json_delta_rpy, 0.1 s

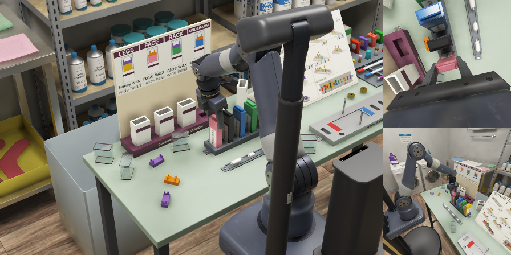R 502 -78 117, 0 -17 -98, -100 1 0, 47. Base. Camera -764 875 1245, 67 -45 -59, -57 -82 -2

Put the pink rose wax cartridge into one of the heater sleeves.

{"arm": {"position": {"x": 0.5, "y": 0.1, "z": 7.6}, "rotation": {"roll": 0.0, "pitch": 0.1, "yaw": 0.2}, "grip": 0.34}}
